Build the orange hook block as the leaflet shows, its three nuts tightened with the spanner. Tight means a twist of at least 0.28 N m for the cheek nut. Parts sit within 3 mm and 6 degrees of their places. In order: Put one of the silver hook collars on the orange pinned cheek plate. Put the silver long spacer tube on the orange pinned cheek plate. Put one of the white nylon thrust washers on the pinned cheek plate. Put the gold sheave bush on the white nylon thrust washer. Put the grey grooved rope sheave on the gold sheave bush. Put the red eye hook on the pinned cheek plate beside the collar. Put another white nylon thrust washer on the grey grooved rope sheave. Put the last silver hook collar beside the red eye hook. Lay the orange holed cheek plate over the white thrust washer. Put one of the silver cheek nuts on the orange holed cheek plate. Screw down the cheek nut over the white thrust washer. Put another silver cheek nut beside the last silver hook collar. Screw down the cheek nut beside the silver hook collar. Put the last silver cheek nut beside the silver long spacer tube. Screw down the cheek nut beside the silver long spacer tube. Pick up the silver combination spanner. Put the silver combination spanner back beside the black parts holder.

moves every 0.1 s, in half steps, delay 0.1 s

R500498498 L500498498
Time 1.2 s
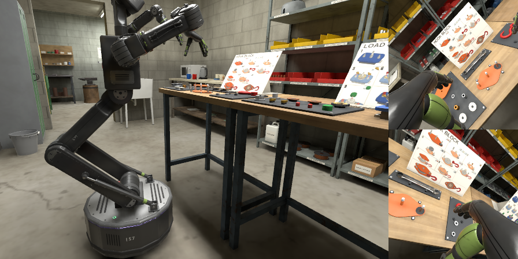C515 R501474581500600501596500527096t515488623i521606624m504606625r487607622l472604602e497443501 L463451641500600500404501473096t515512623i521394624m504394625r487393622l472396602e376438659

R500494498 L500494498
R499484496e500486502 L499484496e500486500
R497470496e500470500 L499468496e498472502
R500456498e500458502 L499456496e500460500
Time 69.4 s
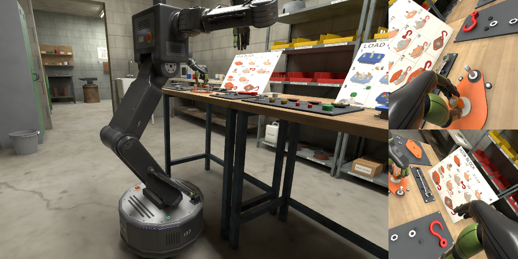C515 R558466553500600500540500592096t515488623i521606624m504606625r487607622l472604602e563447461 L511522628500600500401500514017t514471624i524439626m506438625r490457556l478459551e418478661

L498508500
L498510500
L498510498
L498510498
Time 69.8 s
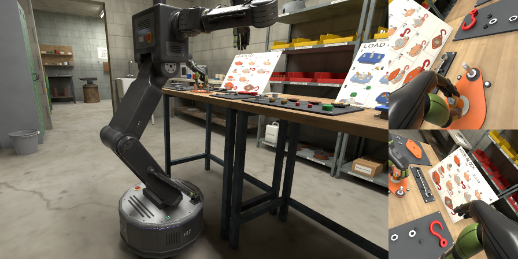C515 R558466553500600500540500592096t515488623i521606624m504606625r487607622l472604602e563447461 L511524628500600500401500514018t514471624i524439626m506438625r490457556l478459551e418479660

L498508498
hold
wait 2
Lt501490497i499506498m500504498
Lt500498500i500501500m500501500
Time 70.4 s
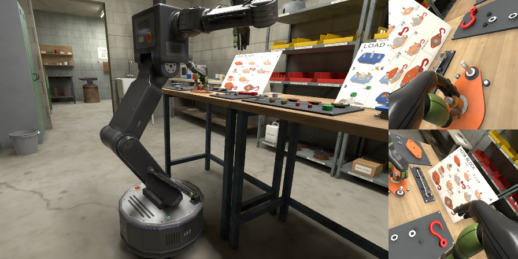C515 R558466553500600500540500592096t515488623i521606624m504606625r487607622l472604602e563447461 L511526628500600500401500514018t514471624i524439626m506438625r490457556l478459551e417479660

Lt500502500i500498500m500498500
Lt500504500i500496500m500496500
L498498500t501507500i500491500m500492500r500501501l500501501
Lt501507500i500491500m500492500r500500503l501502503
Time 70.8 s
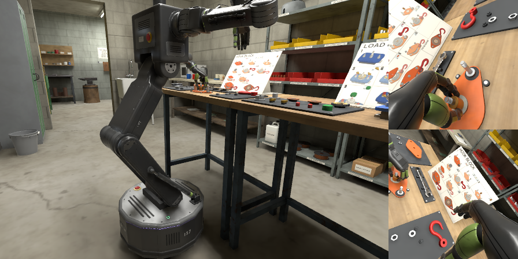C515 R558466553500600500540500592096t515488623i521606624m504606625r487607622l472604602e563447461 L511526628500600500401500514022t514473625i524436626m506436625r490457556l478459551e417479660

Lt501503500i500494500m500495500r500501504l500502505
Li500499500r500501503l500501503
L498490500r500503504l500500502
L498468500t500499500r500502504l501500502
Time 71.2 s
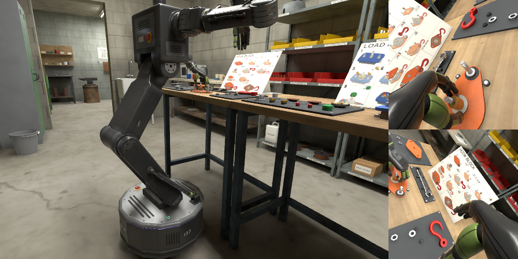C515 R558466553500600500540500592096t515488623i521606624m504606625r487607622l472604602e563447461 L511526628500600500401500514035t515479624i524428626m506429625r490458560l478461555e417479660

L498444500
L496428501r500500502
L496426501r500500502l500500502e510464513
L496436501
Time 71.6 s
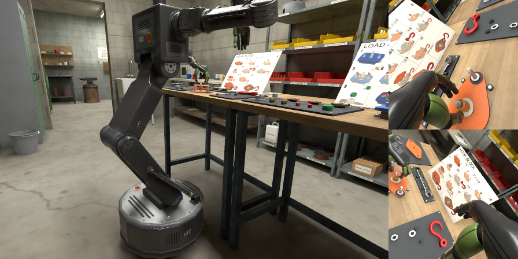C515 R558466553500600500540500592096t515488623i521606624m504606625r487607622l472604602e563447461 L511515628501600500401501514034t515478624i524429626m506429625r490460564l479461557e418476662

L498452498r500500502l500500502
L498476498
L498492500500502500500
hold
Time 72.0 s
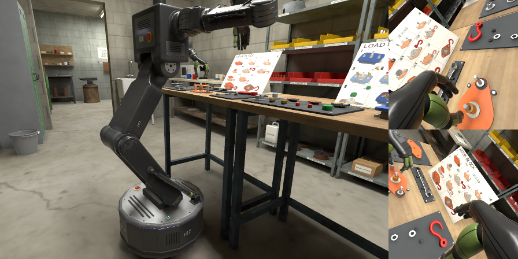C515 R558466553500600500540500592096t515488623i521606624m504606625r487607622l472604602e563447461 L511505628501600500401501514034t515478624i524429626m506429625r490460566l479461559e420471663

hold
Lt500501500i500498500
Lt500511501i500485499m500493500r500500503l500500501
Lt499531499i499468496m500479500r499496520l501501511
Lt499545491i498452486m499454491r496465545l498487536
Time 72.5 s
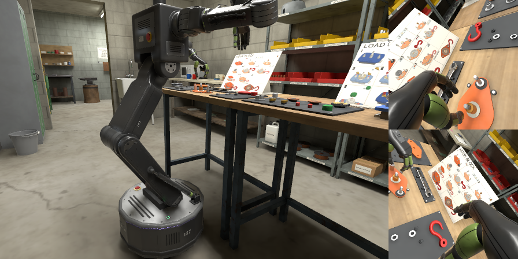C515 R558466553500600500540500592096t515488623i521606624m504606625r487607622l472604602e563447461 L511505628500600499401501515039t515480625i524425626m506428625r490460567l479461560e420471663

Lt500546482i497457483m498450484r495428542l493448543
Lt500531483r497416517l487418515
Li499488492r501439493l491431493
Lt500508493m500494496l498464482
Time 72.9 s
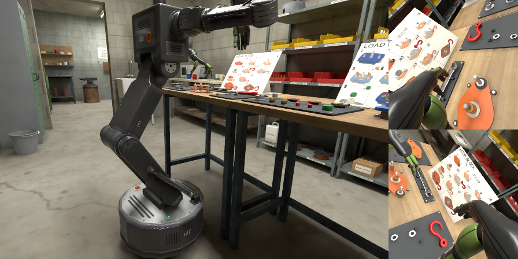C515 R558466553500600500540500592096t515488623i521606624m504606625r487607622l472604602e563447461 L511505628500600499401500515096t515528614i521374610m504375612r485397616l472415606e420471663

Ll502489490
L495498505t501494505i500511509m500510508r500510509l504508507
L483498525500498500500t501488509i500513510m500513510l503509509
L469500547500496500500t500489509i500513510m500513510r500512509
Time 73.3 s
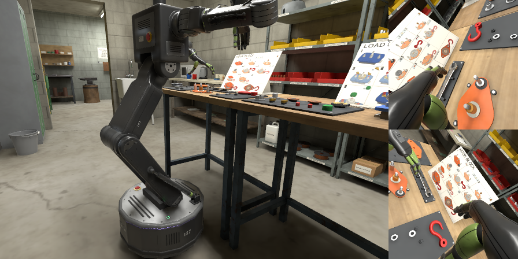C515 R558466553500600500540500592096t515488623i521606624m504606625r487607622l472604602e563447461 L511505628500600499401501515096t515535608i521372609m504371610r487372607l470380589e419471663

L452500572500494500500t500490506i500509506m500511507r500506504l500504504
L444500587500494498500m500505503r500506504l500504503
L441500594500492498500t500496502i500505503m500504502r500505503l500503502
L441500594500492500500t500496502
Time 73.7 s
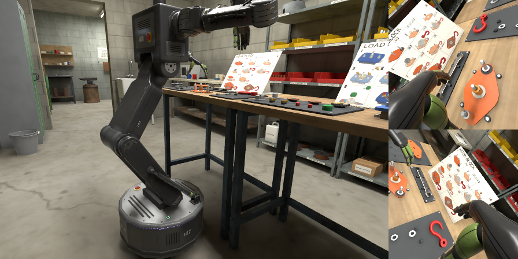C515 R558466553500600500540500592096t515488623i521606624m504606625r487607622l472604602e563447461 L502506642501600499401501511096t515522617i521386620m504387622r487384616l472390598e405466662

L443498593500490500500t500499502r500502501
L445498591500490498500t500500499i500504501m500503501
L443500591500490498500t500502499i500501500m500500501
L441500592500490500500t500498501i500499500l500499499
